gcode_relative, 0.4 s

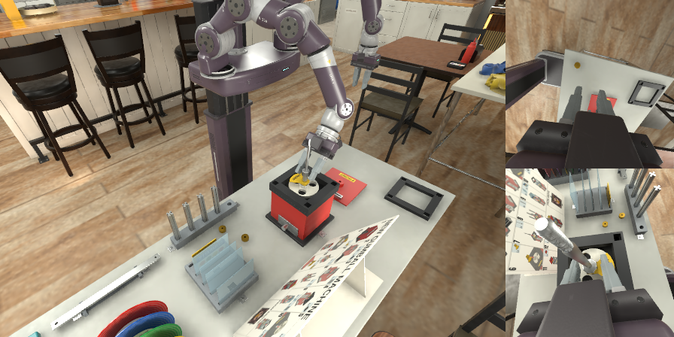R 481 -196 218, 3 -66 -75, -100 -4 0, 40. L 354 313 320, 0 0 -100, 100 5 0, 30. Base. Camera 835 -742 772, -57 52 -64, 69 73 -2

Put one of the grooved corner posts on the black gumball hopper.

T1 G91 G1 X-0.1 Y0.3 Z18.9 A0.1 B-0.2 C-0.1 S44.2
